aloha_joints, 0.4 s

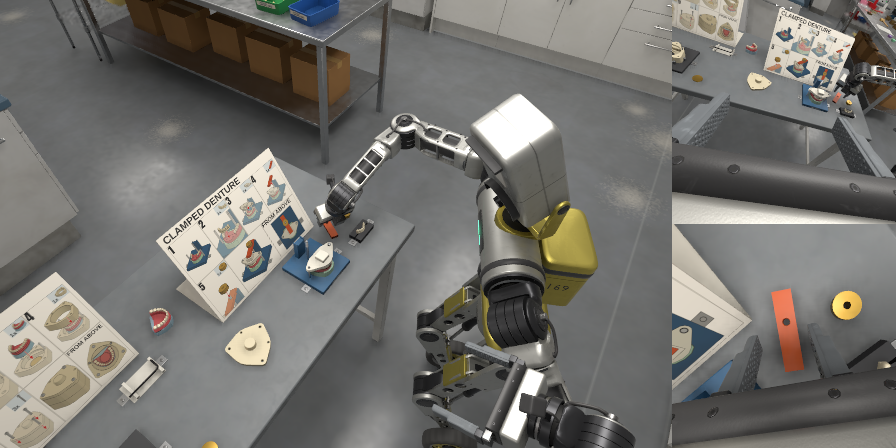R joints 86 34 -98 95 -117 91 116, 510 -201 50, 26 -33 -91, -79 -61 0, 50. L joints 135 131 -59 128 -45 93 -2, 180 383 388, 83 -42 -37, -42 -90 10, 110. Torso joints 422. Base. Camera 326 665 1087, 12 -63 -77, -98 -17 -1
[2.364, 2.281, -1.022, 2.228, -0.786, 1.629, -0.029, 1.00, 1.493, 0.593, -1.713, 1.665, -2.045, 1.582, 2.032, 0.46, 0.422, 0.000, 0.000, 0.000]

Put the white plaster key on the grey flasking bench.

[2.364, 2.281, -1.022, 2.228, -0.786, 1.629, -0.028, 1.00, 1.571, 0.469, -1.643, 1.738, -1.969, 1.640, 1.913, 0.46, 0.422, 0.000, 0.000, 0.000]
